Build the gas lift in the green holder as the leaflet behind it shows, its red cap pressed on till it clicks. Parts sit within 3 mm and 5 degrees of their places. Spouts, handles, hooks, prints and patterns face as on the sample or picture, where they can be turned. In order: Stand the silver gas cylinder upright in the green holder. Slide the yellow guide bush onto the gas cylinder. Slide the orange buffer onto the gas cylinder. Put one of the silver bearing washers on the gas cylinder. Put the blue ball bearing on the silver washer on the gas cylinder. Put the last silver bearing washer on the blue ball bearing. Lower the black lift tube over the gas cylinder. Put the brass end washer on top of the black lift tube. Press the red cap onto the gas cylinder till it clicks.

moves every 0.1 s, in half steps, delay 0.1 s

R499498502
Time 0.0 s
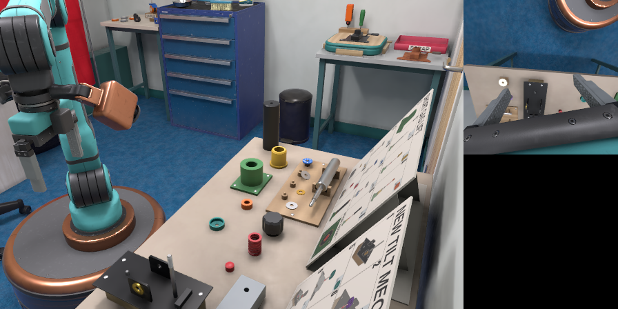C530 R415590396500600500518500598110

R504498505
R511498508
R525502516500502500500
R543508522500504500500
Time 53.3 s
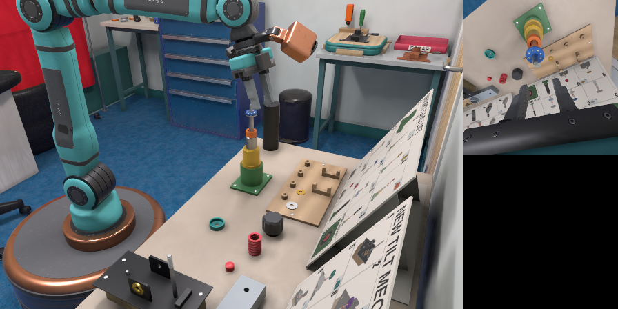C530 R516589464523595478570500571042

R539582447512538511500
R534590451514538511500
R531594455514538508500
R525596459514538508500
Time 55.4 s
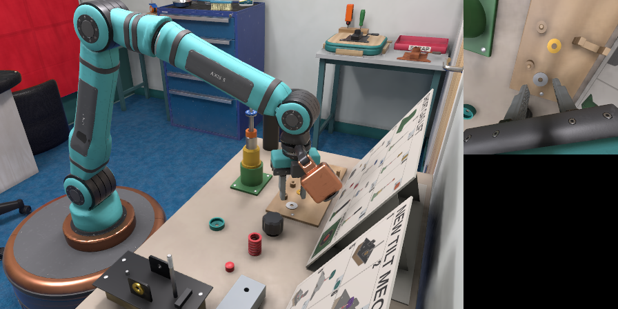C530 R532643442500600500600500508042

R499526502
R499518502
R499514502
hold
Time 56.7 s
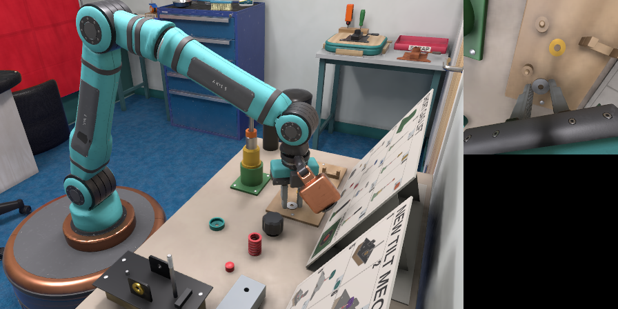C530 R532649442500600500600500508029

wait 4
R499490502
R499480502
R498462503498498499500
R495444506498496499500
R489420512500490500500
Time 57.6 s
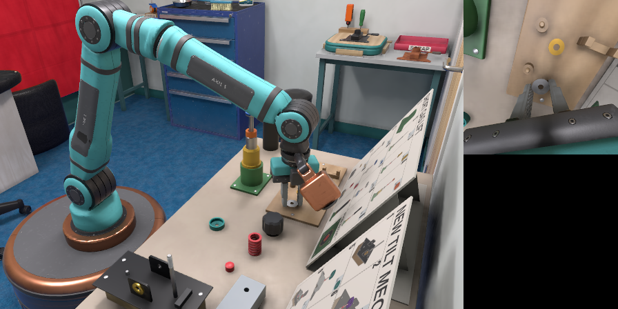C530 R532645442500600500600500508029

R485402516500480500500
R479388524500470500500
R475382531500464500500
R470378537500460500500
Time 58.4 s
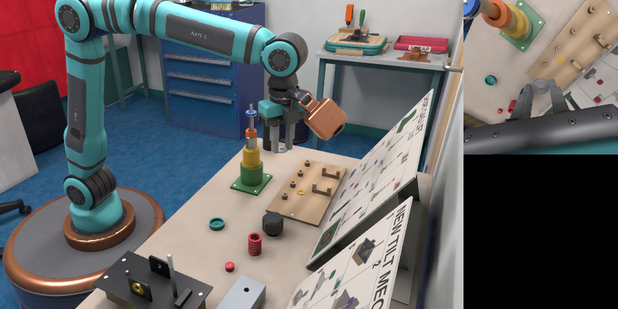C530 R524607452500600499589500546029

R452398561502458501500
R448412566500462500500
R447428568500464500500
R449456565500470500500
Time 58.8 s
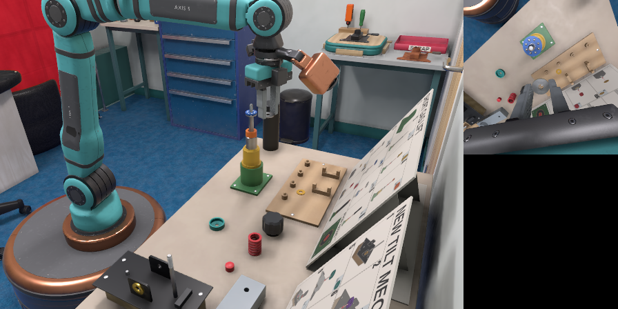C530 R515589463500600500574500567029

R458478553502476501500
R471500538502484501500
R482508524502490501500
R492508511
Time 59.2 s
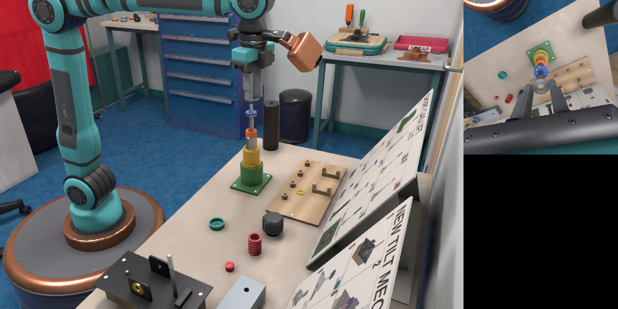C530 R508585472500600500564500577029

hold
hold
hold
R497504500
R496510502
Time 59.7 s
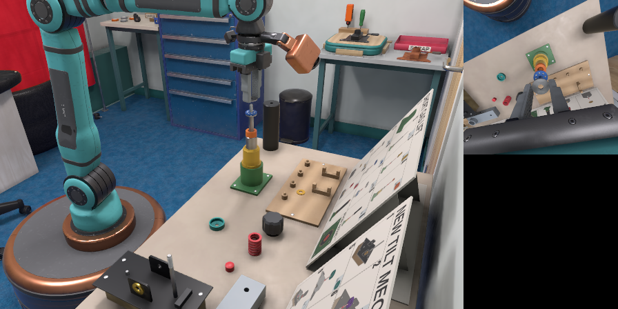C530 R508587473499600500563500578029

R496514502
R496514502
R499514502
R499514502
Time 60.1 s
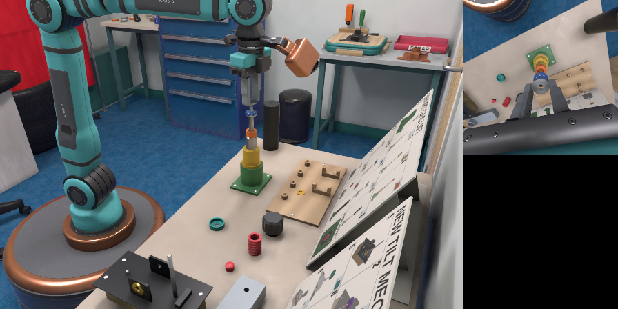C530 R507590473499600500563500578029

R499516502
R497518500
R497518500
R497516500
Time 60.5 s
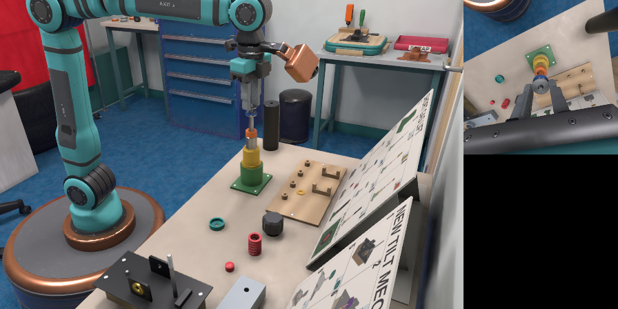C530 R507593473499600500563500578029

R499510502
hold
hold
hold
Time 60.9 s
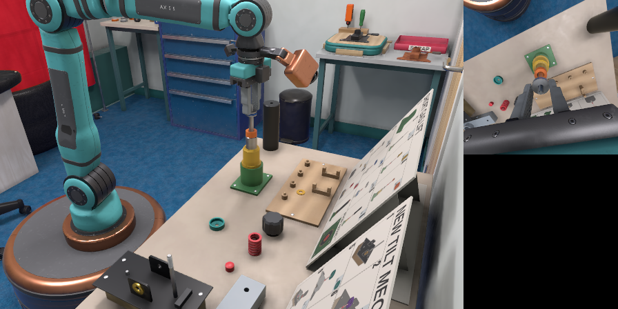C530 R507595473499600500563500578029

R497498500500498500516
hold
hold
hold
hold
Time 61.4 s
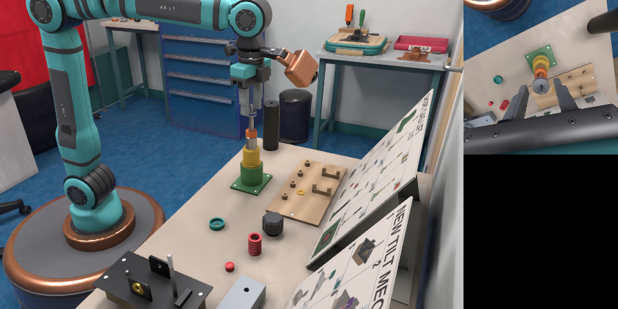C530 R507595473499600500562500578045

hold
R499488502
R499478502
R499462502
R500450507500500497500
R503444532496496495500
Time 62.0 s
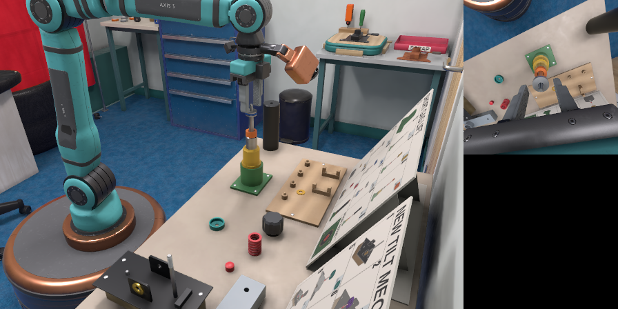C530 R507592473499600500562500578045

R506452562495492494512
R514476595491486488500
R519502612489482484513
R523524620489478482500
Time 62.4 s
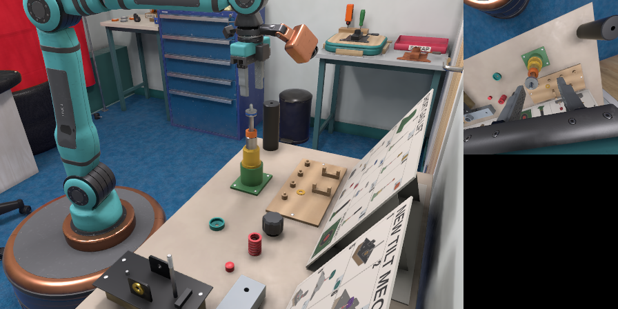C530 R509584483503600497559500581057

R526536619490478480508
R531548615490478480500
R531554613492478481500
R530556607493478480500
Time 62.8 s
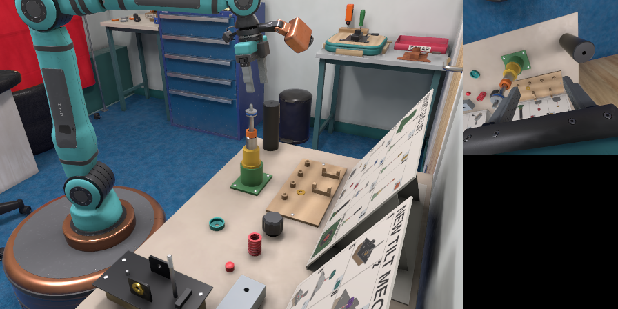C530 R514590504516598491547501588076

R527556598494480481500
R523550580495482484500
R519542562497486488500
R515532541499490492500
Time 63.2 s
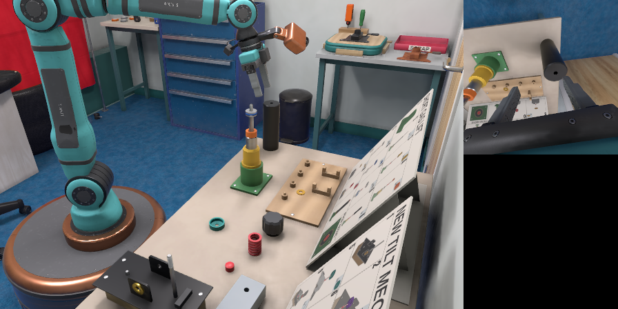C530 R520601523529595489535501594076

R509522524500494493500
R504510511
hold
hold
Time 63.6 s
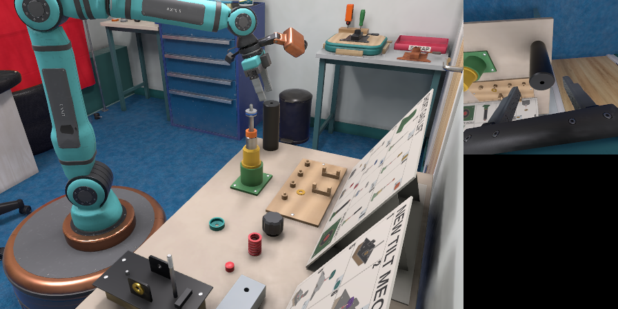C530 R522605528533594489531500595076

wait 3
R498498499
hold
hold
R500506497
R502514497
R508530496
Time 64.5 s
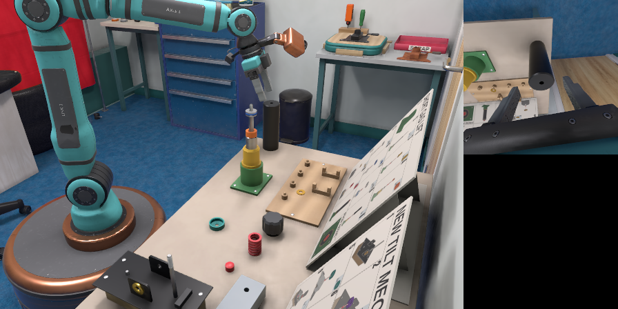C530 R522606527533594489531500595076

R514542495
R518552493
R519554492
R516550492
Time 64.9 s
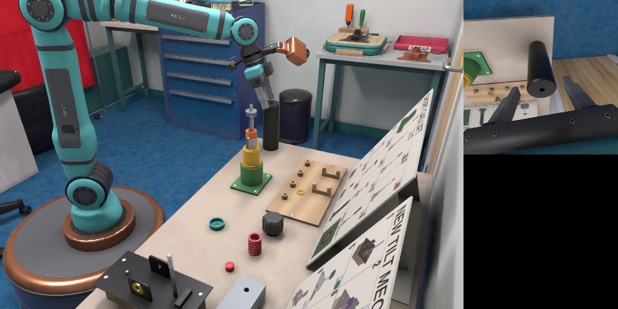C530 R525614526533594489531500595076

R512542494
R508528496
R504518498
hold
